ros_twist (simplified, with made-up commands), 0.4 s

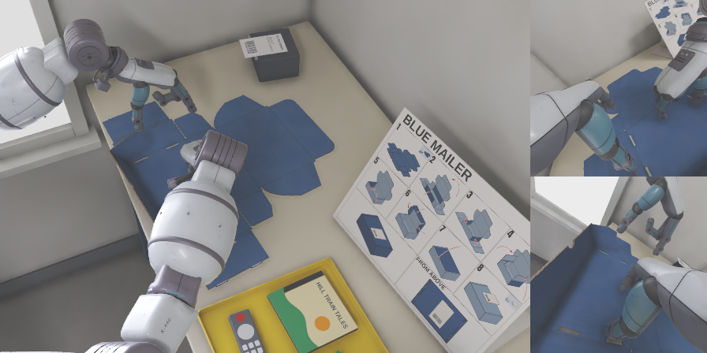R 716 77 22, 0 0 -100, 27 96 0, 52, tips 22 8 153, 21 106 154, 8 54 92. L 736 241 109, 2 -12 -99, -97 23 -5, 75, tips 21 7 153, 21 -123 155, 8 -54 93. Base. Camera 300 -715 1141, 38 50 -77, 80 -61 0

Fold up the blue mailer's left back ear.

right_twist: {linear: {x: 0.000, y: 0.000, z: 0.000}, angular: {x: 0.00, y: 0.00, z: 0.00}}
right_gripper: {position: 0.053}
right_thumb: {thumb_x: 0.000, thumb_y: 0.000, thumb_z: 0.000}
right_index: {index_x: 0.000, index_y: 0.000, index_z: 0.000}
right_middle: {middle_x: 0.000, middle_y: 0.000, middle_z: 0.000}
left_twist: {linear: {x: 0.018, y: 0.029, z: -0.014}, angular: {x: 0.06, y: -0.05, z: -0.37}}
left_gripper: {position: 0.053}
left_thumb: {thumb_x: 0.001, thumb_y: -0.037, thumb_z: 0.000}
left_index: {index_x: 0.000, index_y: 0.035, index_z: 0.001}
left_middle: {middle_x: 0.000, middle_y: 0.000, middle_z: 0.000}
cmd_vel: {linear: {x: 0.000, y: 0.000}, angular: {z: 0.000}}
